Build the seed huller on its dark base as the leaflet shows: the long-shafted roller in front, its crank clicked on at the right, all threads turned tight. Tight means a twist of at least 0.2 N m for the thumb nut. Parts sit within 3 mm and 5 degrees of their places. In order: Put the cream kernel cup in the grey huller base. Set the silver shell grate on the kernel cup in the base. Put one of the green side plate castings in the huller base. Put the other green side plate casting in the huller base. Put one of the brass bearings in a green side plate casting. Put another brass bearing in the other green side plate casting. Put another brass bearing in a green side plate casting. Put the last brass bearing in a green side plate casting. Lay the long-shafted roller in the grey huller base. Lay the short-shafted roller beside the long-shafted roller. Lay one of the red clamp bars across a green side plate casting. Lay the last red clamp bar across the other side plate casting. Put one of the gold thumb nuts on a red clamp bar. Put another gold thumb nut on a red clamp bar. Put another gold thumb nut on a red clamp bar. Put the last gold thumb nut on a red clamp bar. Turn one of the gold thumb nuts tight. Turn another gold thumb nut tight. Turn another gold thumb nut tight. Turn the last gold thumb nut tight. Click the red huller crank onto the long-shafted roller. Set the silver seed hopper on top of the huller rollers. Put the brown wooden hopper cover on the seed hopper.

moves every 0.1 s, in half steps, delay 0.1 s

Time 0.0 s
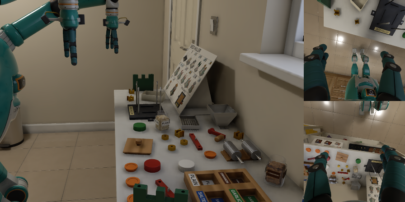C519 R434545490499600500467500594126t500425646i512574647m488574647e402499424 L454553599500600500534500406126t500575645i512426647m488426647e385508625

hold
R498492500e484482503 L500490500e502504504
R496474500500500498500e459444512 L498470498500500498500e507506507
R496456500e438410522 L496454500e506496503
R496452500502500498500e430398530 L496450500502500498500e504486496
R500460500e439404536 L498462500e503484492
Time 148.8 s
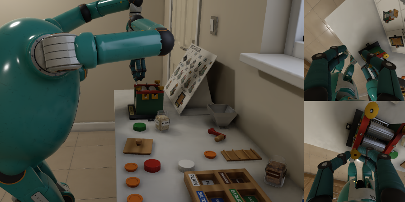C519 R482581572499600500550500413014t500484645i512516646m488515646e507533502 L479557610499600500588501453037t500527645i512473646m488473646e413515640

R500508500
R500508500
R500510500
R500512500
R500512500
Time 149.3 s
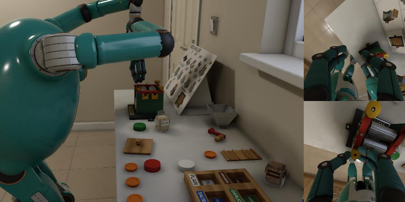C519 R482584572499600500550501413014t500484645i512516646m488515646e507534502 L479557610499600500588501453037t500527645i512473646m488473646e413515640

R500510500
R500506500
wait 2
Rt500507498i500495499m500493498
Rt500499500i500499500m500499500
Rt500499500i500501500m500502500
R500500500t500498500i500503500m500503500
R500484500500498500500t500497500i500504500m500504500
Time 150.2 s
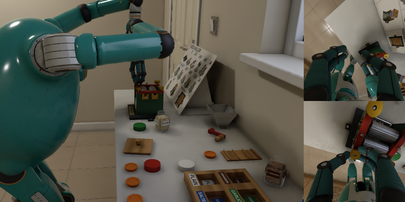C519 R482585572499600500550500413018t500481645i512517646m488517647e507535502 L479557610499600500588501453037t500527645i512473646m488473646e413515640

R500466500500494500500t500492500i500509500m500509500
R500458500500478500500t500492500i500508500
R500462500500458500500t500497500i500503500m500503500
R502466496500440500500t500496500i500504500m500504500
R503470492502428498500
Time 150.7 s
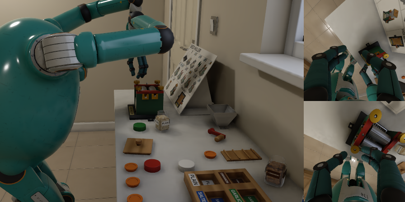C519 R482575572499600500573500432034t500474645i512525646m488525647e506530502 L479557610499600500588501453037t500527645i512473646m488473646e413515640

R505480486502424498500e506470481
R506490479500422498500e508474477
R506496475500422498500
R506502471500422500500
R505506469500422500500
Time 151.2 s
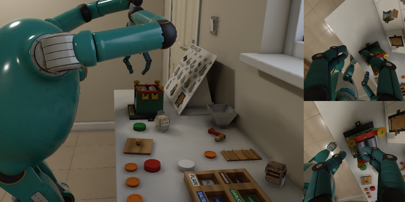C519 R484573566501600501600499498039t500471645i512528646m488528647e509527497 L479557610499600500588501453037t500527645i512473646m488473646e413515640

R505508467500422498500
R503508468500422498500
R503510466500424498500
R505512463500422498500
R503512466498422498500
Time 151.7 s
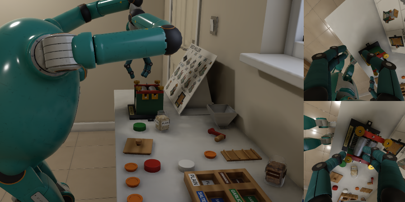C519 R485575557501600503576497565039t500471645i512528646m488528647e513530488 L479557610499600500588501453037t500527645i512473646m488473646e413515640

R503510466498422498500
R503510464498424498500
R503514468498434498500
R504516474500446498500
R501522484500466500500
